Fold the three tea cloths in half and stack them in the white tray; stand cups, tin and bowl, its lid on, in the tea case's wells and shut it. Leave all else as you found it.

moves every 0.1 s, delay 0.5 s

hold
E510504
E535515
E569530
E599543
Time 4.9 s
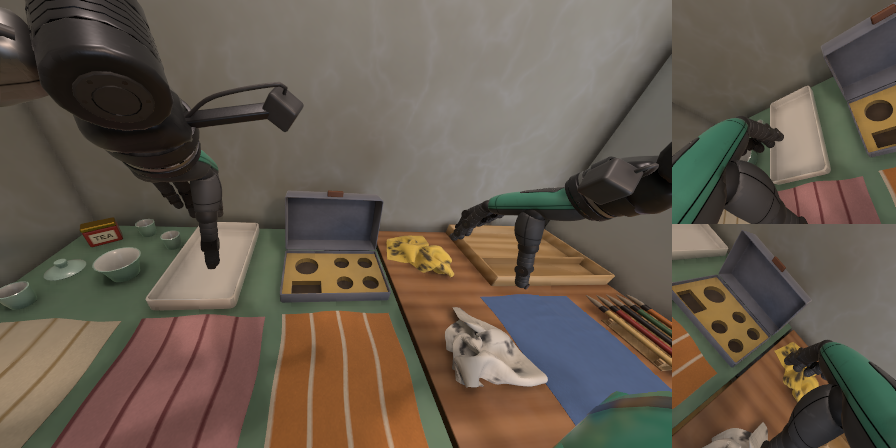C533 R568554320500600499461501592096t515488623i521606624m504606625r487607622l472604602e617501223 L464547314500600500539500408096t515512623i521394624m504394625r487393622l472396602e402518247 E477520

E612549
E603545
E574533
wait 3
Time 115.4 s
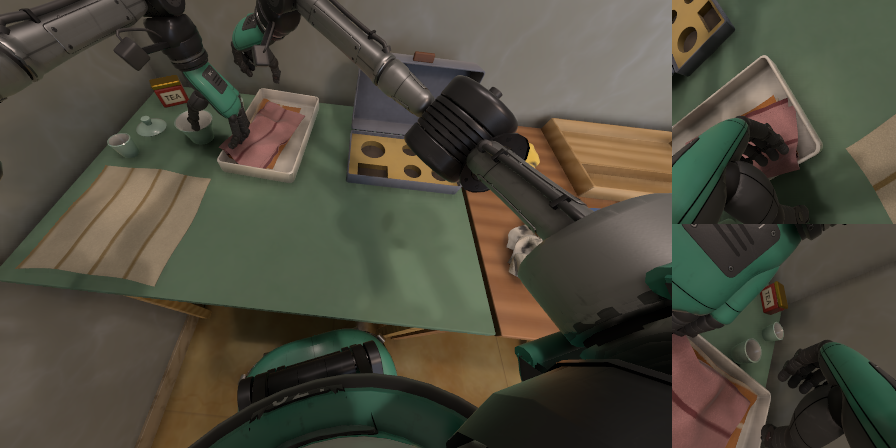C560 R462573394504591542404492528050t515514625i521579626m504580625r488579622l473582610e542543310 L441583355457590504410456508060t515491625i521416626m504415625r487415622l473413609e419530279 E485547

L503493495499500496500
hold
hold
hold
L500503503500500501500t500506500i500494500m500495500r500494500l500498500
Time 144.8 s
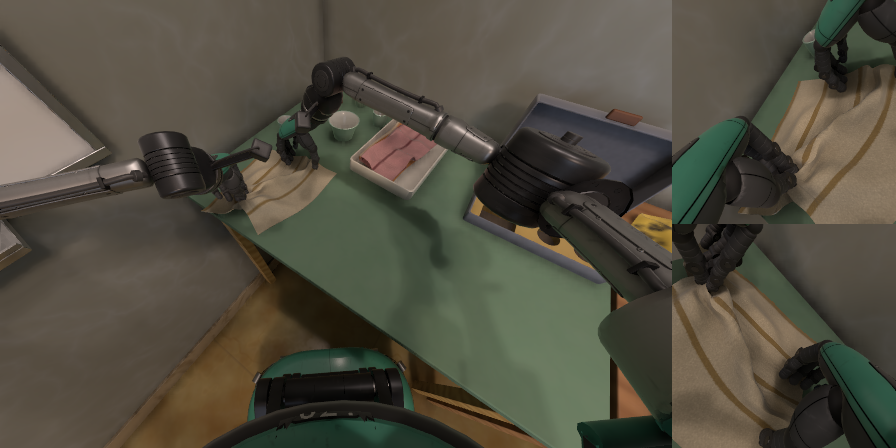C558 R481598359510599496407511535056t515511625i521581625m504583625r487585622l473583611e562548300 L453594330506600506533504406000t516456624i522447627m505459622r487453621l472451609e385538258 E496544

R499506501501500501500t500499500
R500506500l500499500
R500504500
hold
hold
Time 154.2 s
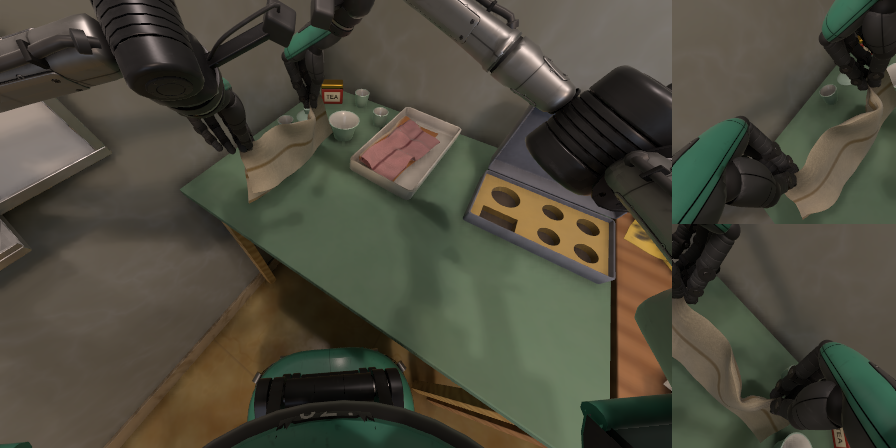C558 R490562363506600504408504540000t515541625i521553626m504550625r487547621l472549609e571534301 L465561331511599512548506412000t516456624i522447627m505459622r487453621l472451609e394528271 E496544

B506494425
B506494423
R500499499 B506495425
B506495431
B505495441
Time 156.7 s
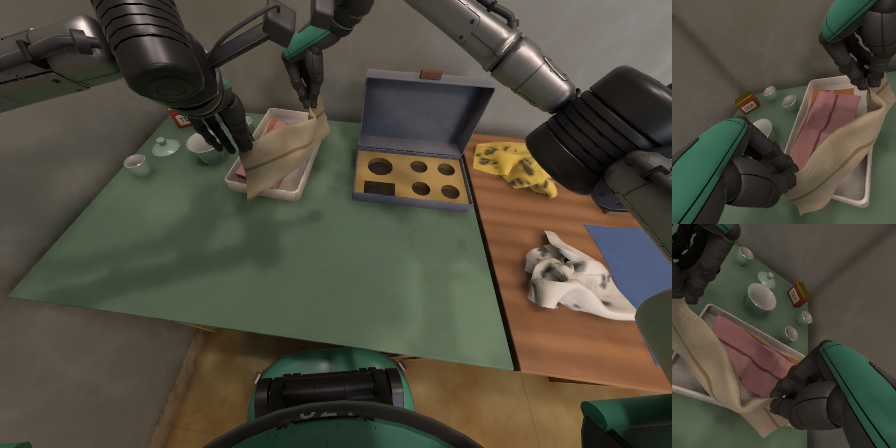C558 R490562363506600504408504540000t516542625i521553626m504550625r487547621l472549609e571534301 L465561331510599512548506412000t516455623i523447627m505459622r487453621l472451609e394528271 E496544

R501500503501499499500 L503499502501498500500
R502500506502498498500 L507500504501497500500
R503500509503498497500 L511500506501495499500
R504500511504498496500 L512500506502494499500
R504500513505497495500 L513500507502494499500
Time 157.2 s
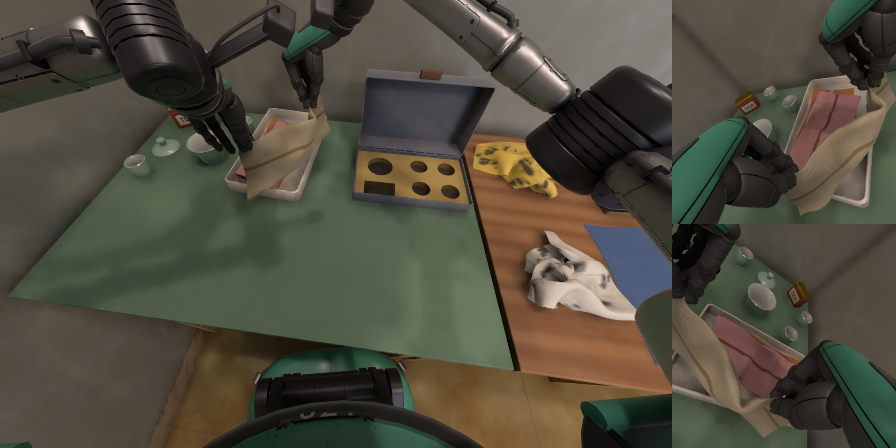C558 R490562363506600504408504540000t516542625i521553626m504550625r487547621l472549609e571534301 L465561331510599512548506412000t516455623i523447627m505459622r487453621l472451609e394528271 E496544

R504500514505497495500 L514500508502494499500
R504500514505497495500 L514500509502493499500
R505500515505497494500 L515500509503492499500
R506500516506496494500 L516500509503491499500
R506500516506496494500 L517500509503491499500e521497514
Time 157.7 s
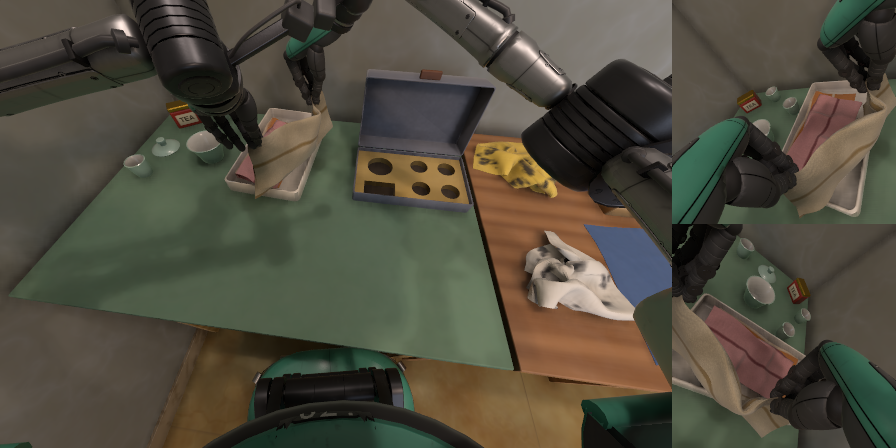C558 R492562368512599510407507536000t516542625i521553626m504550625r487547621l472549609e569533301 L470561334511598516555507417000t516455623i523447627m505459622r487453621l472451609e399529276 E496544

R505500516506496494500 L517500510503492499500e522492513
R505500516506496494500 L517500510503492499500e521487512
R505500516506497494500 L517500509503492498500e522485511
R505501516506497495500 L516500509503492498500e521483509
R505500515505497495500 L515499509503492499500e522483508
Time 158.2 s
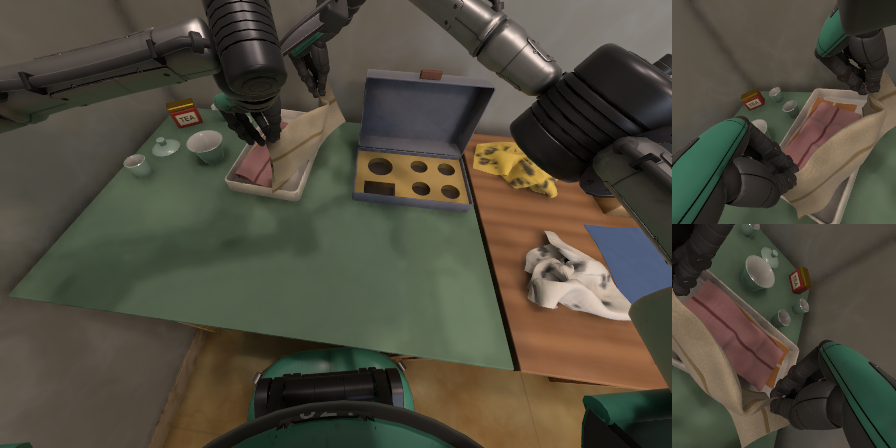C558 R495563376520596520406513532000t516542625i521553626m504550625r487547621l472549609e564530302 L478562339510597521566509425000t516455623i523446627m505459622r487453621l472451609e409529284 E496544

R505500514505496495500 L514500508502493499500e522485507
R504500513505497495500 L514500508502493499500e520488506
R504500512505497496500 L512499507502494499500e519490505
R503501510504498496500 L511499506502495499500e516492504
R503500508503498497500 L509499505501496499500e513494503
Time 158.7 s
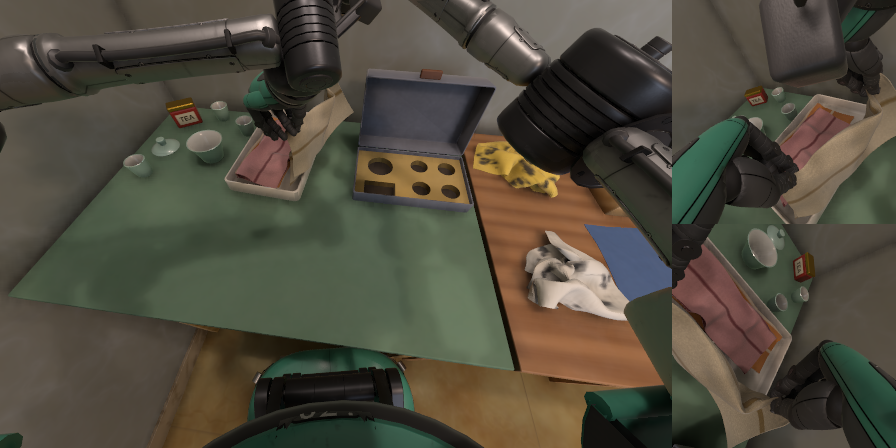C558 R497563384528591530406519528000t516542625i521553626m504550625r487547621l472549609e559528302 L486562344509596527576511436000t516455623i523446627m505459622r487453621l472451609e420521289 E496544

R501500505502499498500 Le509496502
R501499502 L502500501
hold
hold
L500499499500499500500
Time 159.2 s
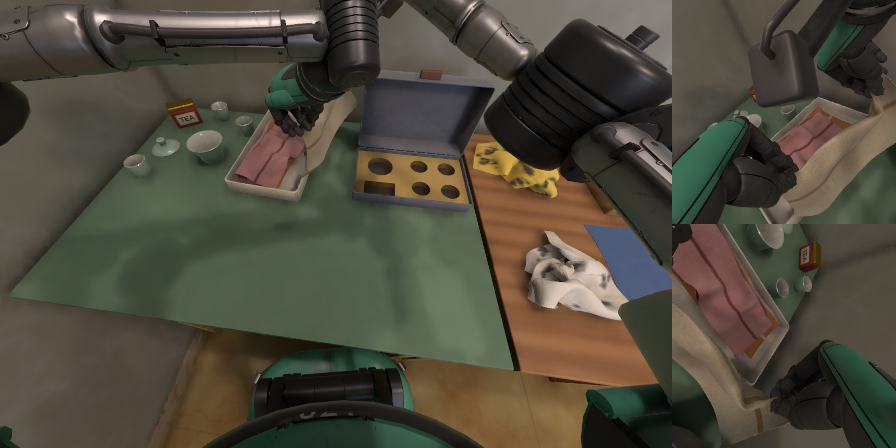C558 R499563390533587538406524525000t516542625i521553626m504550625r487547621l472549609e554526302 L492562347507595530582512444000t516455623i523446627m505459622r487453621l472451609e429517291 E496544

hold
hold
hold
hold
hold
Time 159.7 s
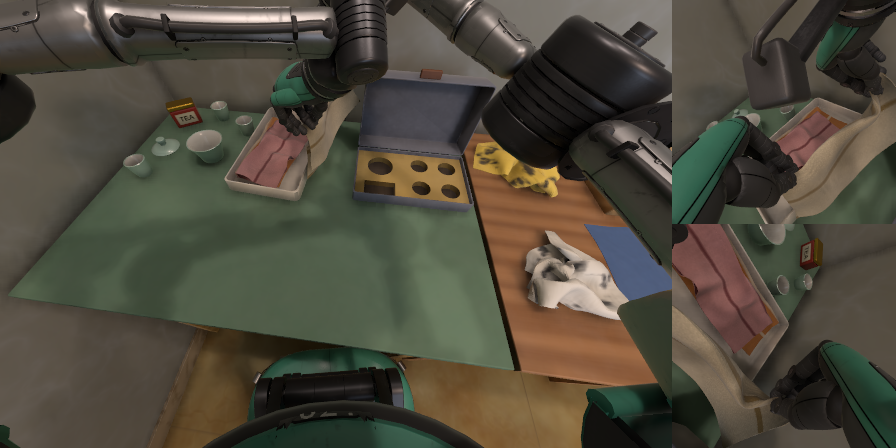C558 R500562391533586539406525525000t516542625i521553626m504550625r487547621l472549609e554526302 L492561348507595530583511445000t516455623i523446627m505459622r487453621l472451609e430516291 E496544

hold
hold
hold
hold
R501503499500499500500 L500503499
R502507498500499499500 L501507498500500499500
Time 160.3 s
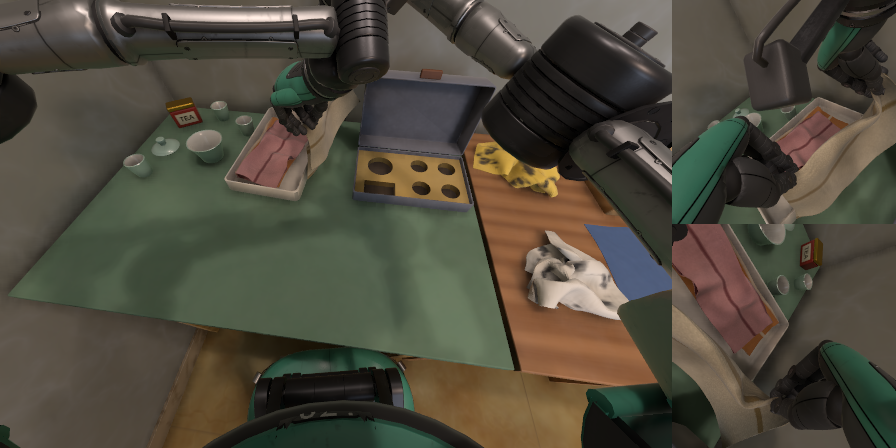C558 R500563391533586539406525525000t516542625i521553626m504550625r487547621l472549609e554526302 L492561348507595530583511445000t516455623i523446627m505459622r487453621l472451609e430516291 E496544

R502511498501499499500 L502511498500500498500
R501512499 L502512498500500498500
R501513499501499499500 L501513498500500498500
R502513498 L501514497500500498500
R501514498501499499500 L500515498500500498500
R500515499501499499500 L500516499499500497500
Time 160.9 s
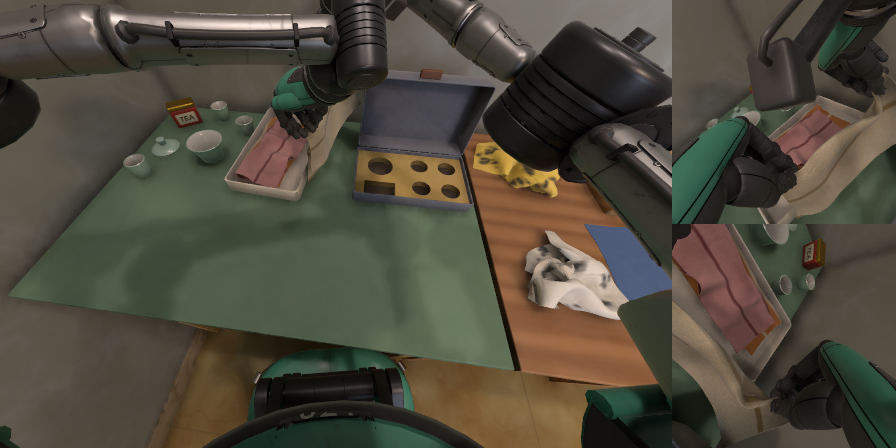C558 R500565391533586539406526524000t516542625i521553626m504550625r487547621l472549609e556528302 L493564347508595530583510445000t516455623i523446627m505459622r487453621l472451609e429518291 E496544

R499517500502499499500 L498517500499500497500e495506499
R498518500 L496518500499500497500
R496518500501500501500 L495517500499500496500
R494516501501500502500 L493516500498500496500
R491514501502499503500 L489513501498500496500
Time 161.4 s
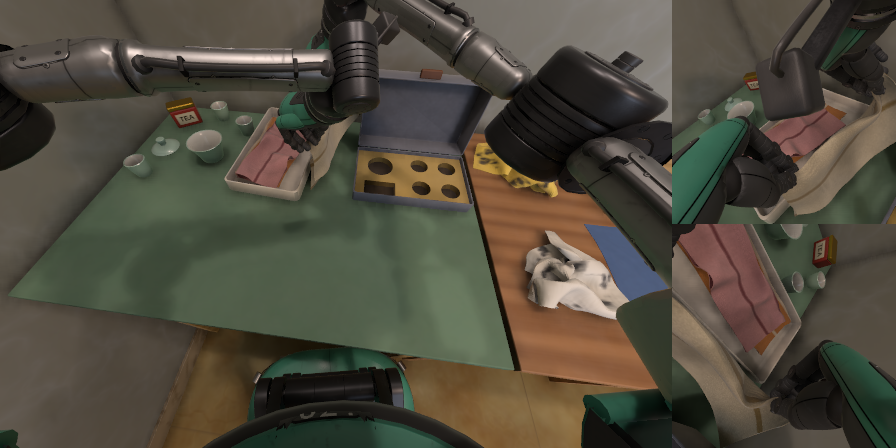C558 R501572390534585541406527523000t516542625i521553626m504550625r487547621l472549609e558532302 L493571346512595530583507445000t516455623i523446627m505459622r487453621l472451609e428522292 E496544

R487511501502499504500 L484511502498500495500
R483509501502499505500 L481509502498500495500
R481508502502500506500 L479507502498501496500
R481506502503500506500 L479506502498501497500e480501491
R482506502503500507500e494503499 L479505503499500498500e481499491
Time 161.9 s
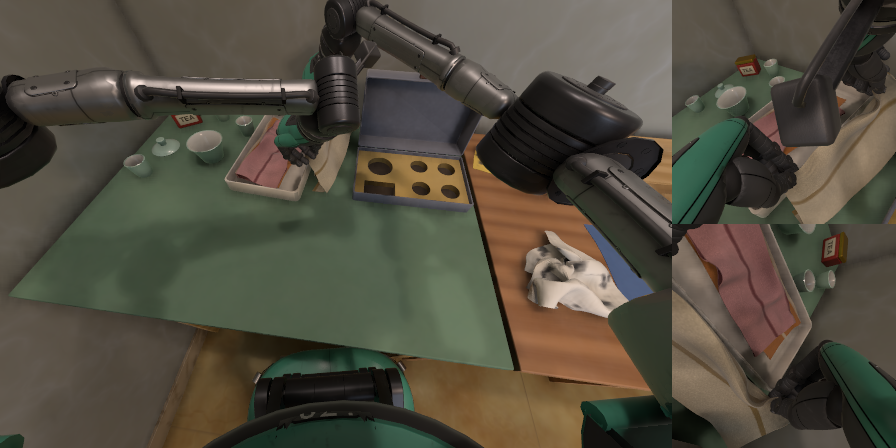C558 R498581391532584543406524523000t516542625i521553626m504550625r487547621l472549609e557536302 L491580347518595527583500445000t516455623i523446627m505459622r487453621l472451609e424526290 E496544

R481505502503499507500 L480504503499500498500
R482503502503500506500 L480504502
R481504501503500506500 L479505502499500499500
R481504502503500506500 L479504502499500499500
R482505502502499506500 L480504502
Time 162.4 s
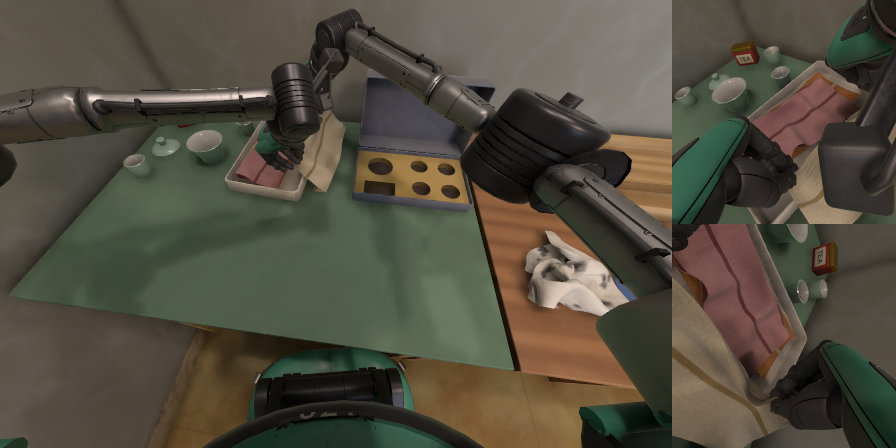C558 R489585392523585547404514523000t516542625i521553626m504550625r487547621l472549609e554539301 L481584348524594524583493444000t516455623i523446627m505459622r487453621l472451609e413528286 E496544

R482504502502499505500 L481503502
R483503502502500505500 L482503502499500500500
R483503501503500505500 L482503502
R484504501503500505500 L482503502e490498492
R485504501502500505500e490498499 L483503502e491497493
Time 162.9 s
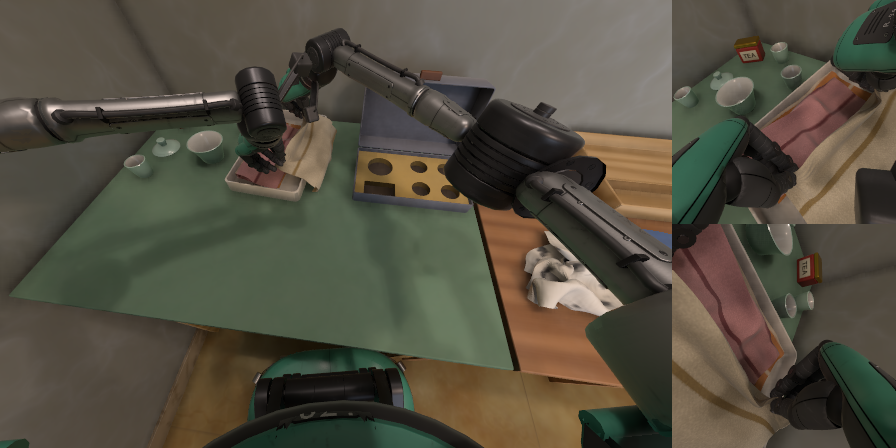C558 R479587393514585550403503522000t516542625i521553626m504550625r487547621l472549609e549542300 L471586349526594523582491444000t516455623i523446627m505459622r487453621l472451609e406529281 E496544

R485503501502500504500e488496498 L484503502
R487503502502500504500e487497498 L486503501
R487504501502500504500e487500497 L487503501499500500500
R489504501e487500497 L489504501
R490503501501500502500 L489504502t504466480
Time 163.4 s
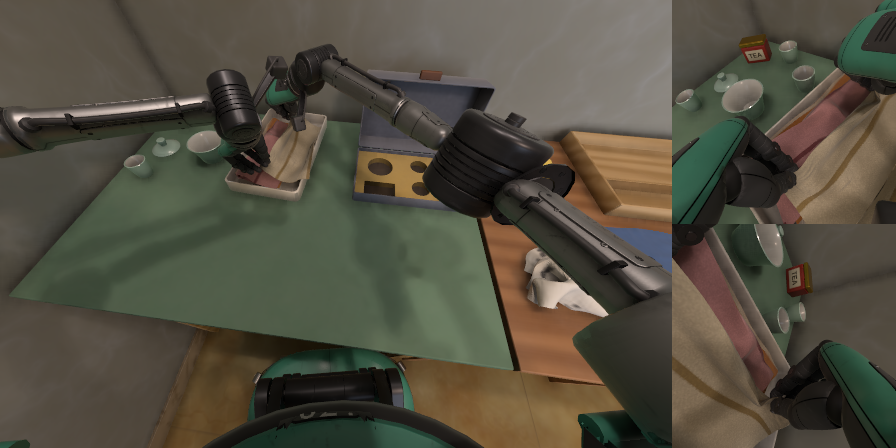C558 R470589394507584553403494522000t516542625i521553626m504550625r487547621l472549609e543543299 L462588350526594522582490444000t516455623i523446627m505459622r487453621l472451609e400529277 E496544

R492503501501500503500 L490504501
R494501500501500502500
hold
R500499500
hold
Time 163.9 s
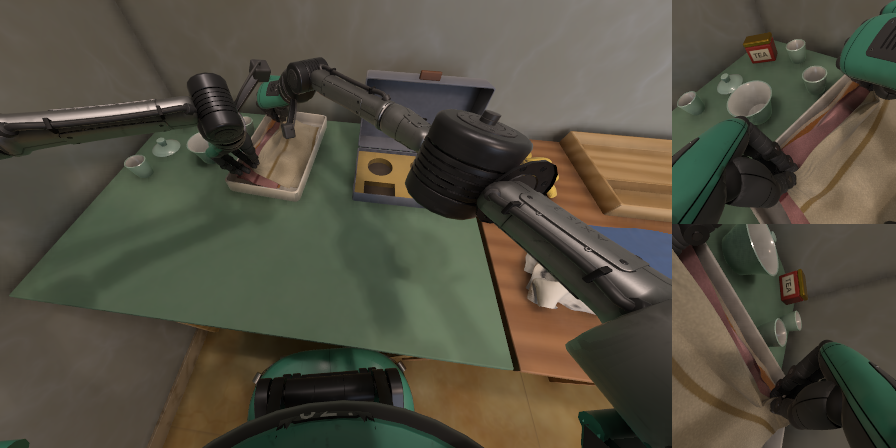C558 R464591395503583556403488522000t516542625i521553626m504550625r487547621l472549609e536542298 L455590351526594521582489444000t516455623i523446627m505459622r487453621l472451609e397529274 E496544

hold
hold
R499500499t505539478i497476488l500501500 L499500500t504467481
R498500499t503527486i498485493m500497497r500506501l499505501 L498500501499501500500t502478488i497518492m499497500r499494501l499495501
R497500499t500503496i499502498m500510500r500511501l499515501 L496500501t500501498i498498499m499484503r499486501l498487501
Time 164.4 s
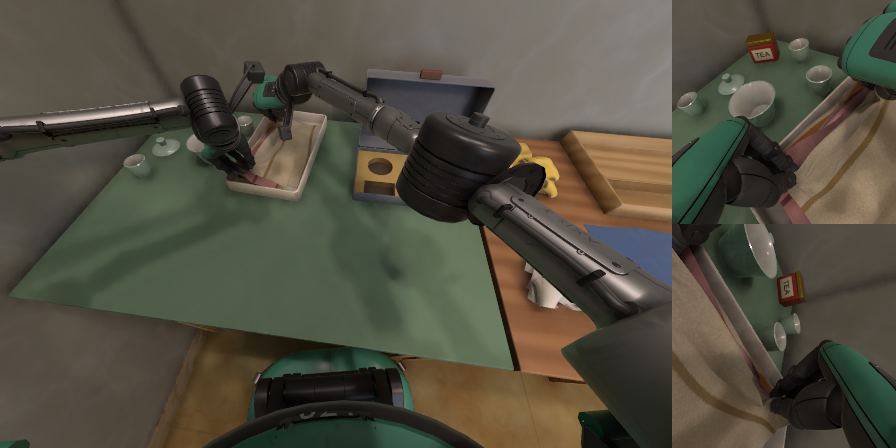C558 R463592395501583556403486522000t516542625i521553626m504550625r487547621l472549609e534542297 L454590351526594521582489444000t516455623i523446627m506459622r487453621l472451609e396530274 E496544

R497500500t499484499i500514499m500515500r500520501l500521500 L496500501499500501500t499520502i499488499m499473505r500479500l499481500
R496499500500500502500t500480500i501518500m501514500r500514500 L496499501499500502500t499524502i499485499m499480504
R495498500500500503500t500480501i501515500m501513501r501508499l501508499 L497498501500500504500t499524502i499486498m499486502r501489499l501492499
R494497499501500504500t500491501i500506500m500507501r500506499l501504499 L496497501500500506500t499509500i499494499m500493499l501494499
R493496499501500504500t500498501i500499500 L495496501500500507500t500501500m500495500r500498500
R493495499501500504500t500501500i500498500 L493495501500500507500l501497500
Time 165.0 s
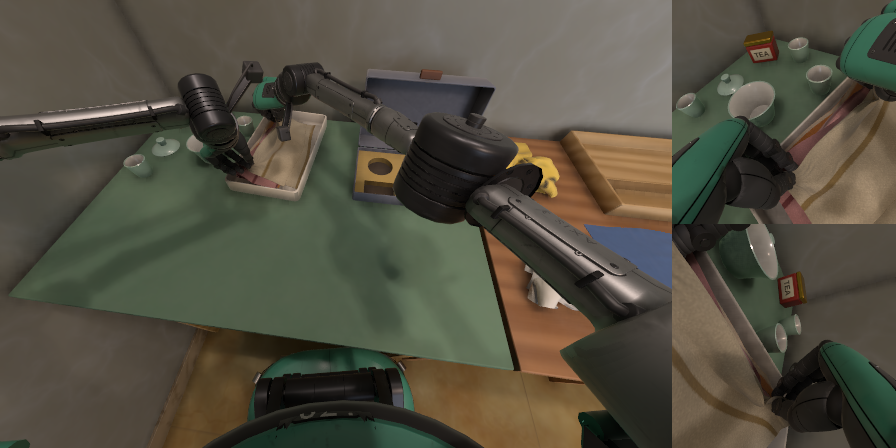C558 R462592395501583556403486522001t515541623i520557625m504558624r487558622l471561610e533542296 L453591352526595520582489444000t516456622i522441627m505448623r487441622l471440610e396530273 E496544

R491494499500500505500 L492494501500500507500
R493492499500500504500 L491494501500500507500t500499500i500501500
R496491499500500503500 L491492501501500506500
R499490500 L494491500501500504500
R500490500e506494503 L497490499
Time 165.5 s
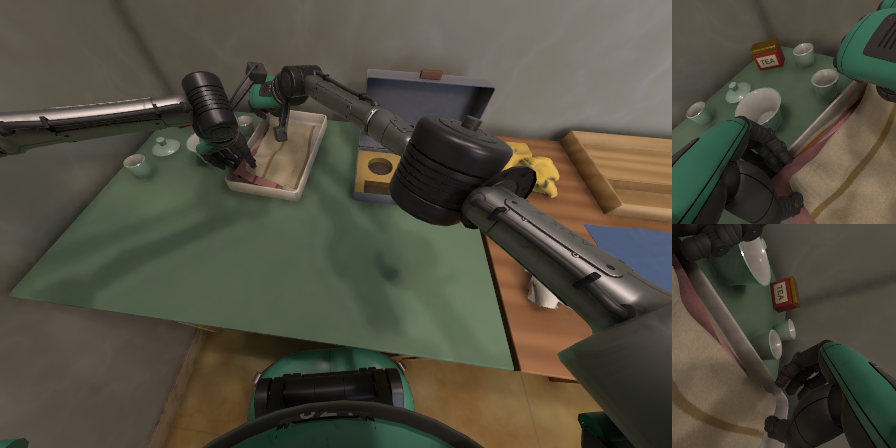C558 R459590395496582557404480522031t515523625i521570626m504570625r487570621l472572609e532542296 L450589352517597519583497444031t515477624i521430625m504431625r487430621l472428609e397529274 E496544

R500489499e506493504 L499489499500500502500
R500488499 L499488499500500502500
R500489499 L500488500
R500489499 L500488499500500501500
R500490499 L500489499
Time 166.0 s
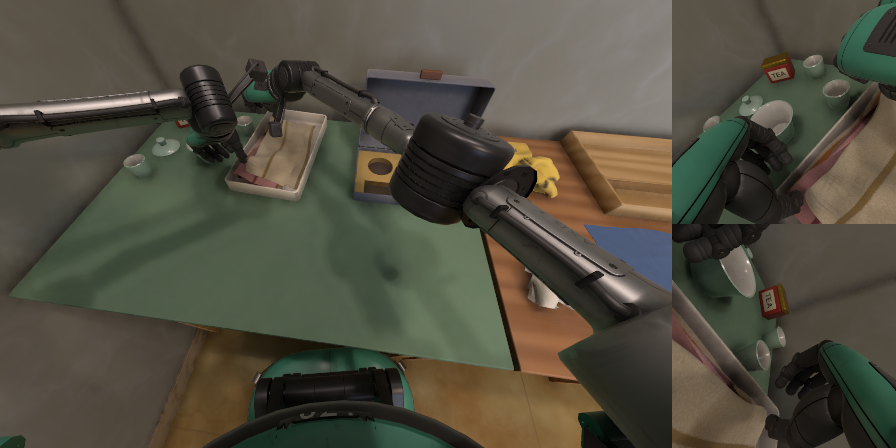C558 R457586394493582557405476522030t515524624i521569626m504570625r487570621l472572609e533541297 L446586353509598520582504444030t515476624i521431625m504431625r487430621l473428609e397527274 E496544

R500491499 L501490499500500501500e500494500
Le500494500
hold
R500499500 L500499500
hold
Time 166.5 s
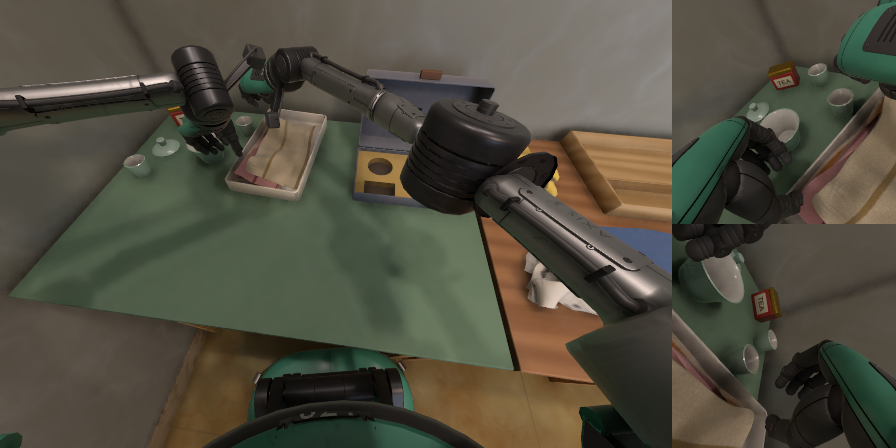C558 R456581394492582557405476522030t515524624i521569626m504570625r487570621l472572609e535539298 L446580352507598520582506444030t515476624i521431625m504431625r487430621l473428609e397525274 E496544

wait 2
R509494500498500499500
R517488500496499498500
R525483500493499498500e520487506
R526482498492499498500
R527480497491499498500
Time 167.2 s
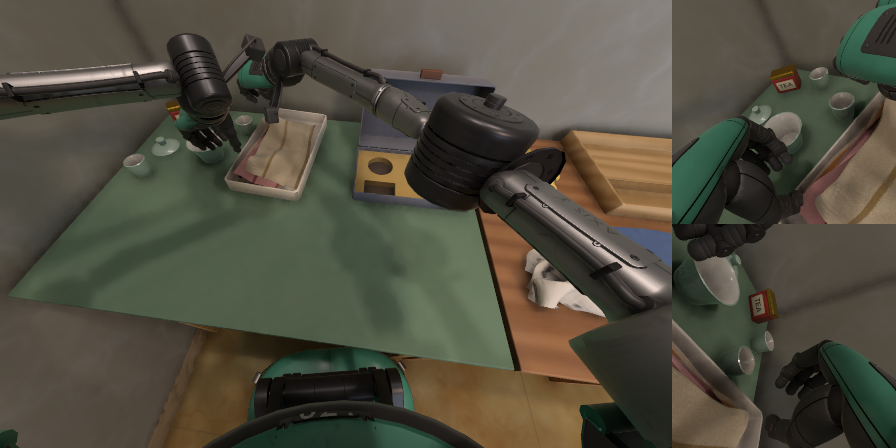C558 R456580394492582557405476522030t515524624i521569626m504570625r487570621l472572609e536538298 L446578352506598520582506444030t515476624i521431625m504431625r487430621l473428609e398523275 E496544

R527479495491499498500
R528476493493500497500
R529473489494502497500
R529469485495503498500
R529468482495503498500e536481500
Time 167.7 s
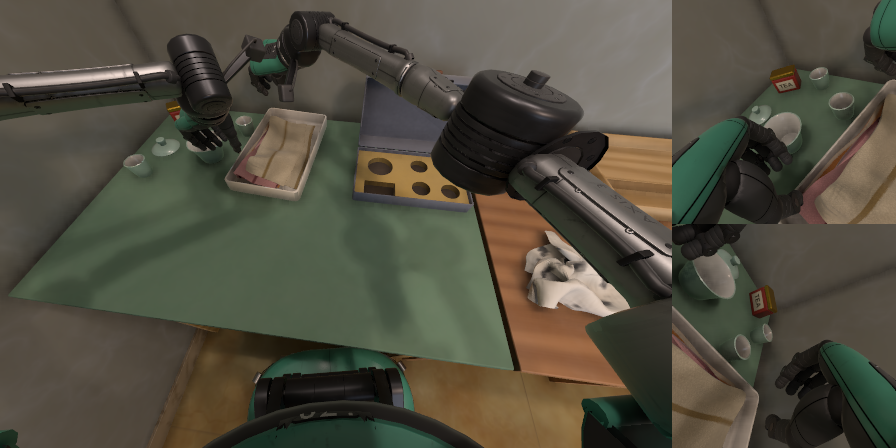C558 R467573393495588548404482523030t515524624i521569626m504570625r487570621l472572609e545533301 L446579352506598520582506444030t515476624i521431625m504431625r487430621l473428609e397523275 E496544

R530469479495503497500 L502499500
R531472477494504497500 L505500500498499500500
R533477475495505499500 L507500500497498500500
R535482474495507501500 L508500500497498501500
R538485471496509502500 L509500500497498501500
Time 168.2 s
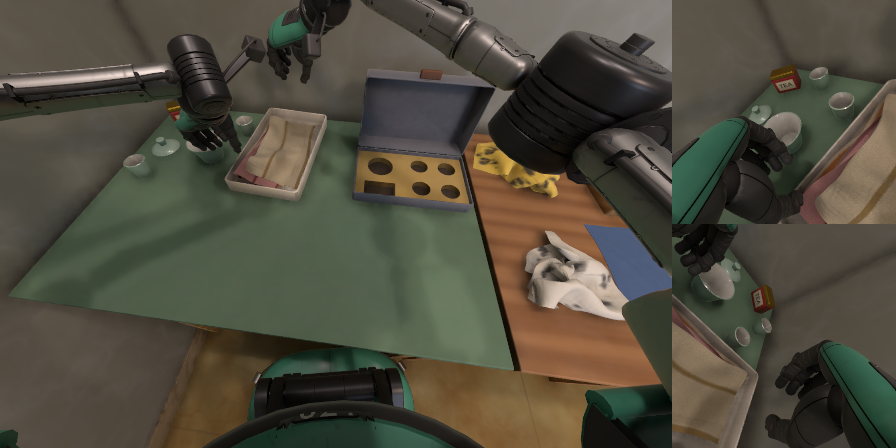C558 R482559387499592539404488527030t515524624i521569626m504570625r487570621l472572609e561526302 L446579352506598520582506444030t515476624i521431625m504431625r487430621l473428609e397523275 E496544

R538487468496510503500e547492482 L509501500496498500500
R539488466496510503500 L510501501496498500500
R540490464496511503500 L510501501496498500500
R541492463496511503500 L511501501496498500500
R542493464496511504500 L511502502495498499500
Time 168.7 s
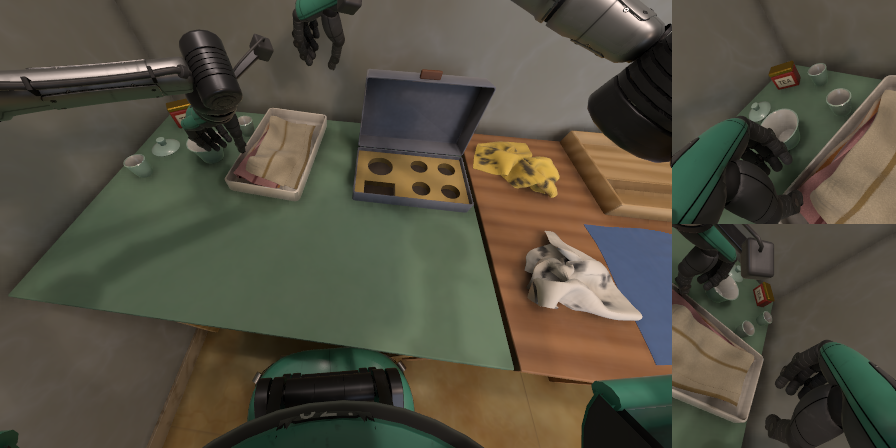C558 R499549374504595531408492537030t515524624i521569626m504570625r487570621l472572609e581521298 L449579352505599516584505446030t515476624i521431625m504431625r487430621l473428609e401523278 E496544

R542495466496511504500 L512503502496498499500
R543497468495511503500 L513504502496498498500
R543499471495510502500e532501464 L514506503496497498500
R543500473495510502500 L515507503496497497500
R543502475495510502500 L515508503496498498500
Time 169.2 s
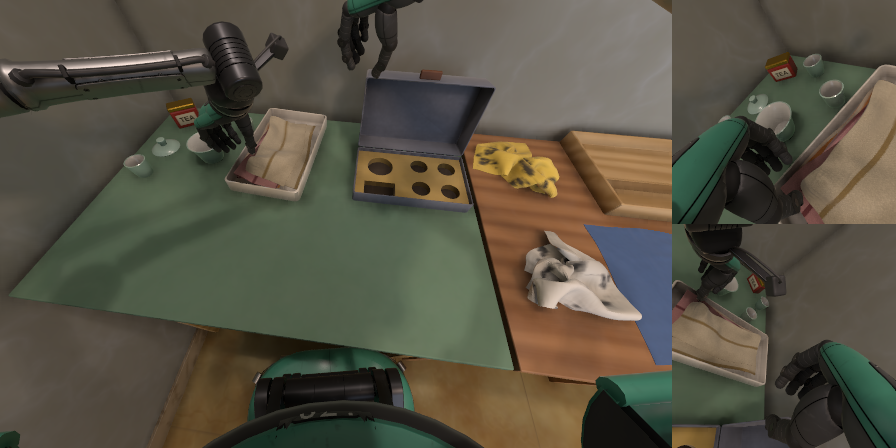C558 R519544356503597525417489554030t515524624i521569626m504570625r487570621l472572609e604519285 L454580353505600509586500448030t515476624i521431625m504431625r487430621l473428609e407524282 E496544

R544503475495509502500 L514507503496498498500
R543504477495509501500 L513508503496497497500
R543505478495509501500 L512509502496497497500e513502506
R541506480495509501500 L509510502496498497500
R541506481496508501500 L506509502497498498500
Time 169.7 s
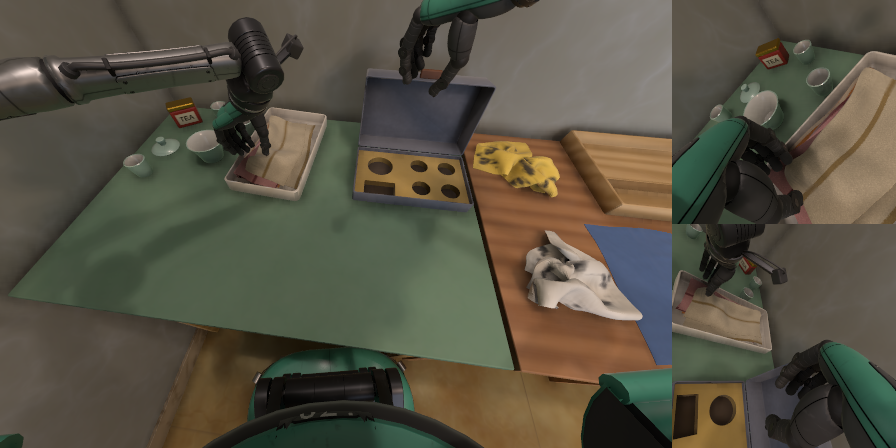C558 R540544341503598517428490569030t515524624i521569626m504570625r487570621l472572609e620521267 L461583354508600502588493452030t515476624i521431625m504431625r487430621l473428609e414525286 E496544

R539507482496508501500 L504509501498498498500
R539508483496508501500 L502509500498499499500
R537508485496507501500 L500510500
R535508486496507501500 L500510500
R532508488496506501500 L500510500
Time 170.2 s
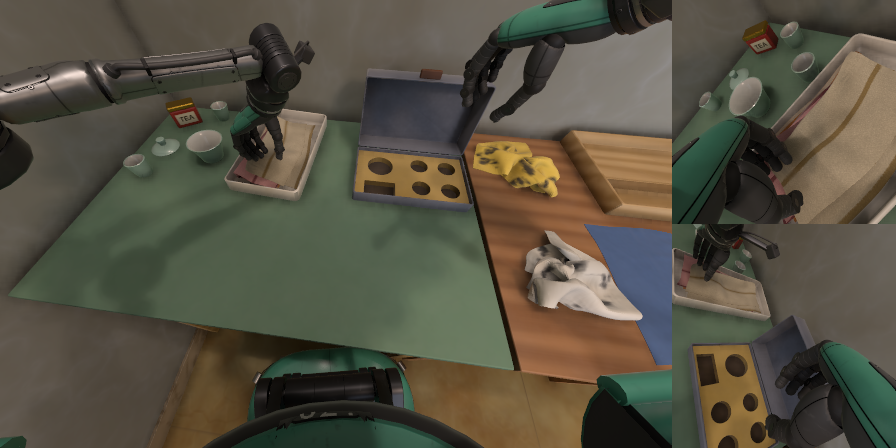C558 R561546330502600510440494580030t515524624i521569626m504570625r487570621l472572609e629524247 L467588355513599495589486457030t515476624i521431625m504431625r487430621l473428609e420527289 E496544

R530508489497506501500 L500510500
R528508491498505501500 L499509500
R524507492498505500500 L499508500
R515505495498503500500e500504492
hold
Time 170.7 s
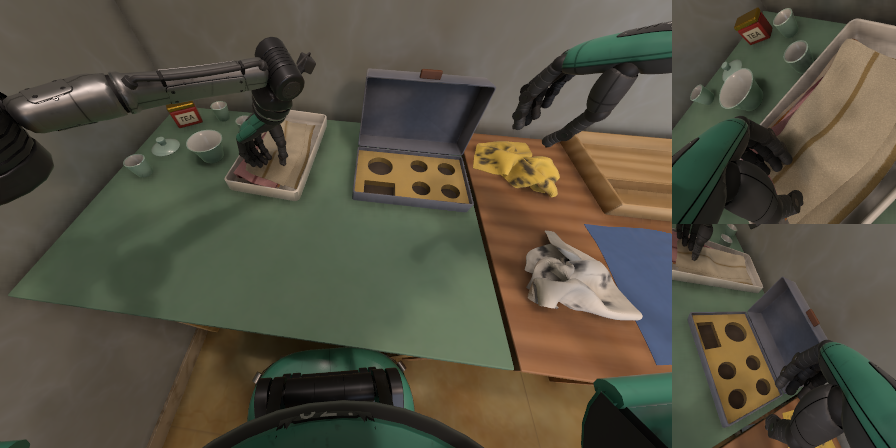C558 R579551323501600503451498587030t515524624i521569626m504570625r487570621l472572609e631526231 L467593355514599493589485458030t515476624i521431625m504431625r487430621l473428609e421530290 E496544

hold
hold
L500500499
hold
hold
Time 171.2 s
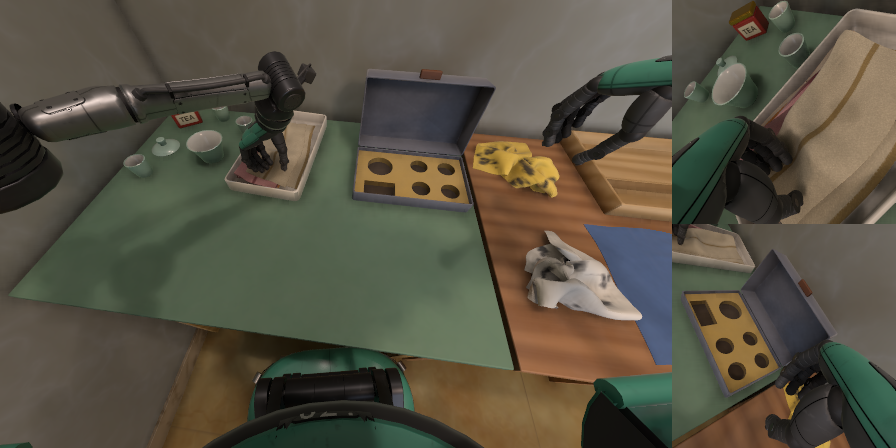C557 R589554320500600500456500590030t515524624i521569626m504570625r487570621l472572609e631528224 L467596355514599493589485458030t515476624i521431625m504431625r487430621l473428609e421532290 E496544

L501500500
L503500499
L505500498
L506499498
L506499498
L506499498
L506500498
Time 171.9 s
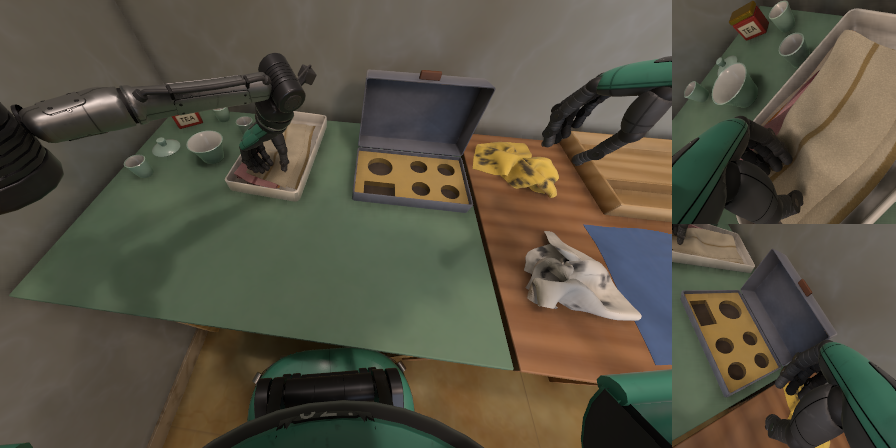C557 R589554320500600500456500590030t515524624i521569626m504570625r487570621l472572609e631528224 L467596355514599493589485458030t515476624i521431625m504431625r487430621l473428609e421532290 E496544

L506500498
L504500498
L503499499
hold
hold
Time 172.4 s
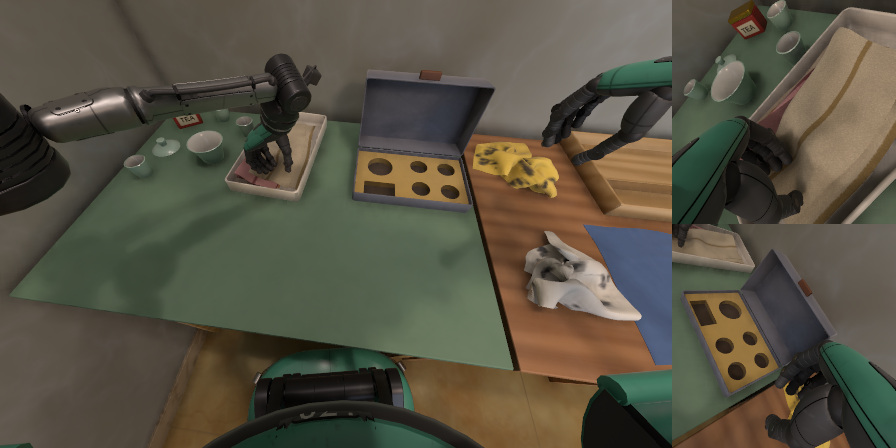C558 R589554320500600500456500590030t515524624i521569626m504570625r487570621l472572609e631528224 L470596354514599493589485458030t515476624i521431625m504431625r487430621l473428609e423532290 E496544

hold
L500491500501500501500t500506500i500494500m500494500r500495500l500494500
L500482500501502502500t500511500i500489500m500488500r500489500l500491500
L500475500502503503500t500516500i500484500m500484500r500484500l500484500
L498475501502505504500t500514500i500486500m500486500r500486500l501489500e498485500
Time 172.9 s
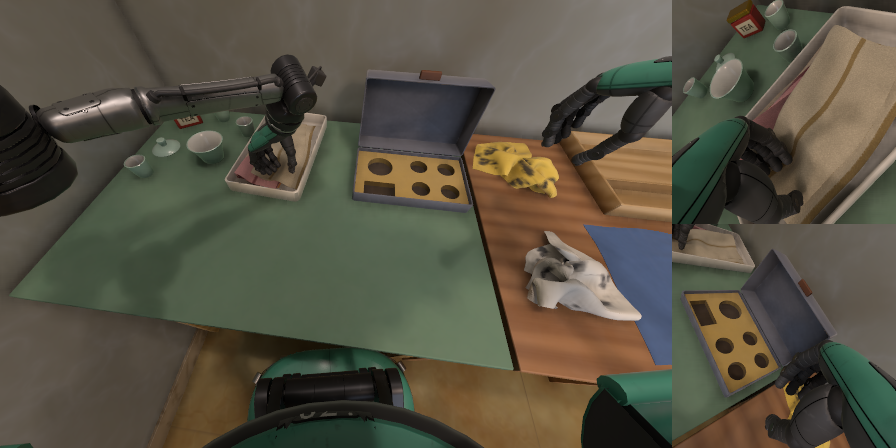C558 R589554320500600500456500590030t515524624i521569626m504570625r487570621l472572609e631528224 L472596354514599493589485458030t515476624i521431625m504431625r487430621l473428609e424532291 E496544

L496476502502508504500e494484498
L493478504502511503500l500498500e490486496
L490479506502514502500l500498500e486488494
L487479507502515502500t500501500l499498499
L484480509502515503500
L482482510503515503500
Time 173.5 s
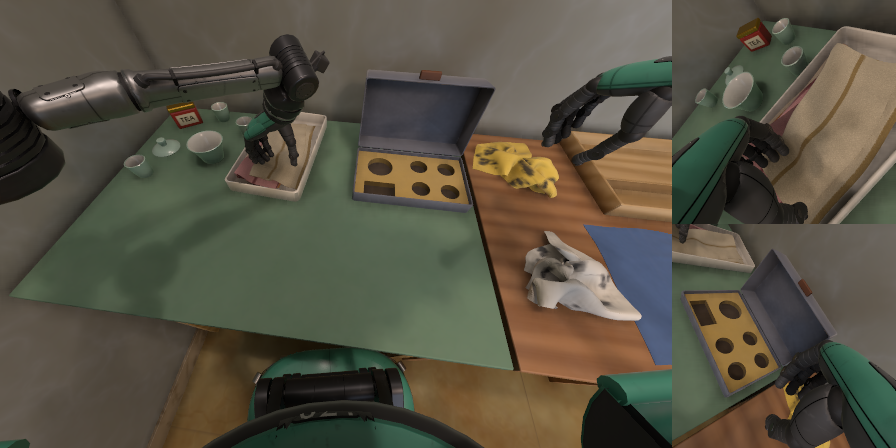C558 R589554320500600500456500590030t515524624i521569626m504570625r487570621l472572609e631528224 L471586354509600495588490453063t515492625i521414625m504414625r487413622l473412609e423526290 E496544

L482485511503516503500
L483488510502517503500
L485489509501517502500
L487491509501517500500
L488492509501516500500e484497489
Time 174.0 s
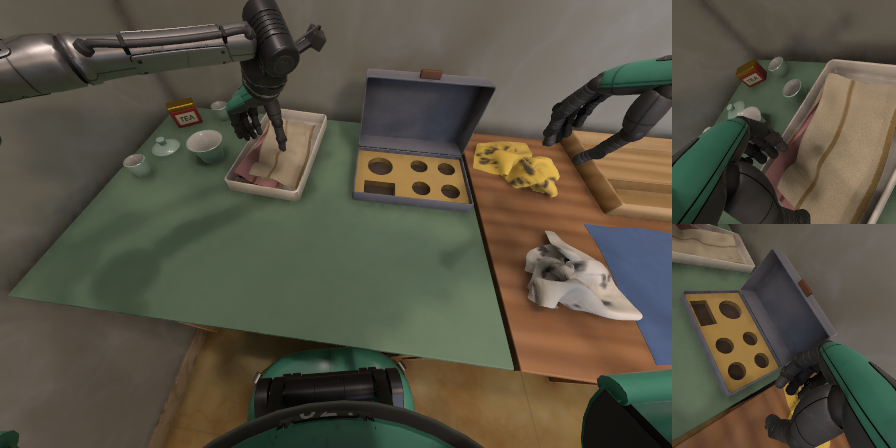C558 R589554320500600500456500590030t515524624i521569626m504570625r487570621l472572609e631528224 L465576358503600497574496433068t515495624i521412625m504412625r487412622l473413610e415521287 E496544

L487493509500516500500e486497490
L488493508500516500500e487498490
L489494508500515499500e488500491
L490495507500514499500
L490497507500514500500
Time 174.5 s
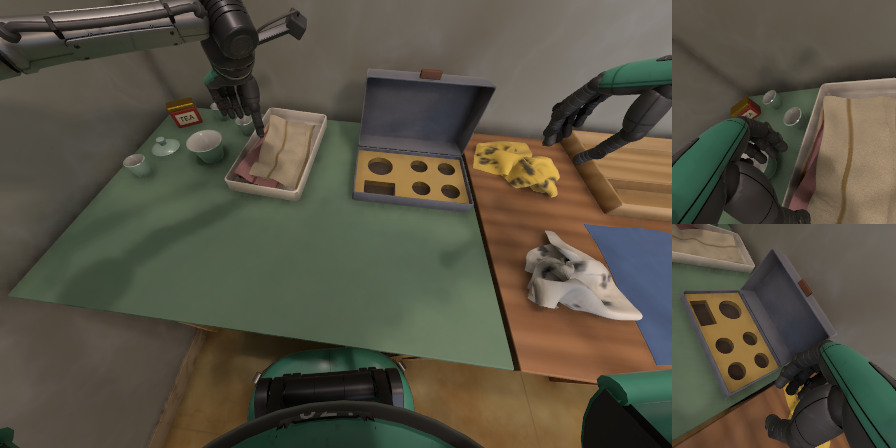C558 R589554320500600500456500590030t515524624i521569626m504570625r487570621l472572609e631528224 L457571363500600500552500414068t515495625i521412625m504412625r487412622l473413610e407520281 E496544

L492497507501513500500
L492498507501512500500
L494499505500510500500
L495499504500508500500
L497500502500505500500
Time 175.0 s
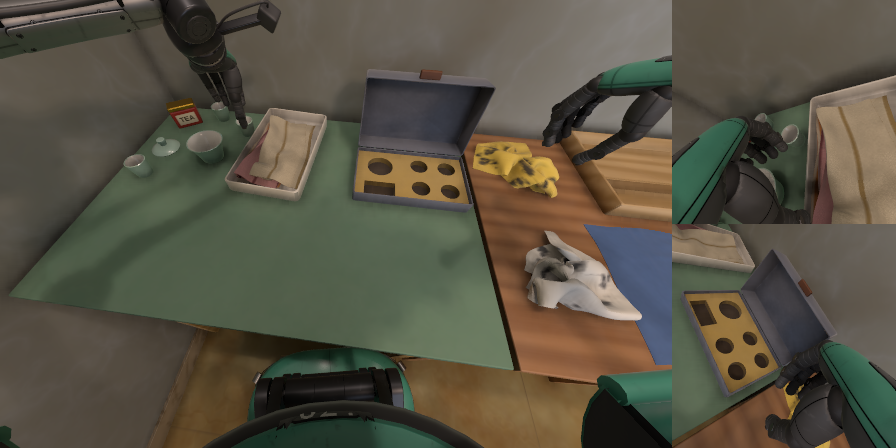C558 R589554320500600500456500590030t515524624i521569626m504570625r487570621l472572609e631528224 L452568367500600500527500404068t515495625i521412625m504412625r487412622l473413610e401519278 E496544

hold
hold
L500499500
hold
L499499500
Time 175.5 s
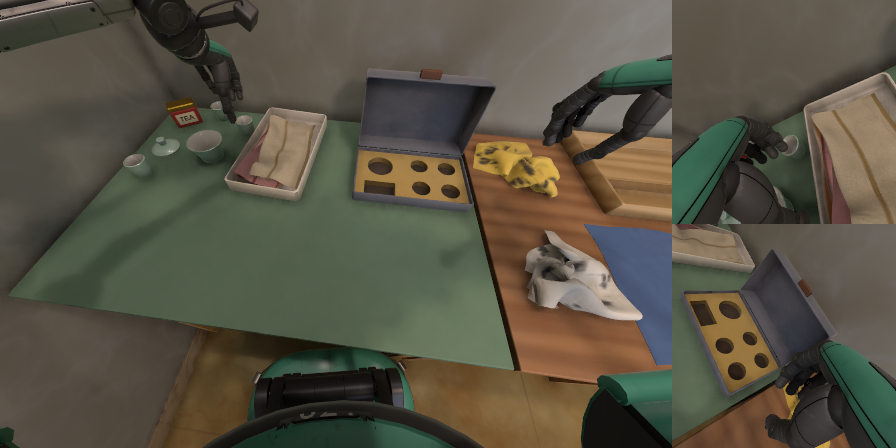C558 R589554320500600500456500590030t515524624i521569626m504570625r487570621l472572609e631528224 L449567370500600500509500400068t515495625i521412625m504412625r487412622l473413610e399521276 E496544

L498500499 B500500498
L495500498500499500500 B500501495
L493500496500498500500 B500501492
L490499495500498500500 B500501490
L487499494500497500500 B501501489
L486499494500497500500 B501502486
L483500493500497500500 B501502484
